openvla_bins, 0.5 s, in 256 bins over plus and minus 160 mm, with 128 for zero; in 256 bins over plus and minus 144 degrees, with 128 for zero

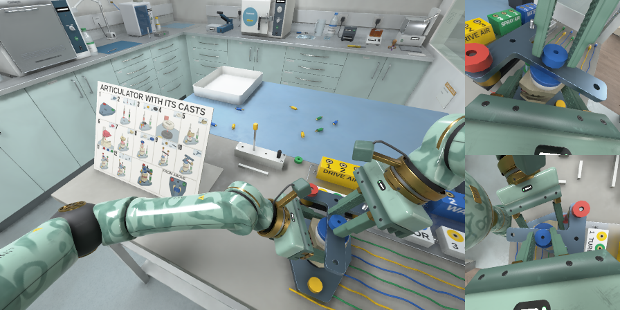R 200 123 372, -44 64 63, 12 -66 74, 31. L 192 171 419, 86 38 33, 0 67 -75, 77. Base. Head 0 42. Camera 514, 0 -74 -67

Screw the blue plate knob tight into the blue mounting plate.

128 128 128 128 128 127 95 128 128 128 128 128 128 156 128 128 128 128 128
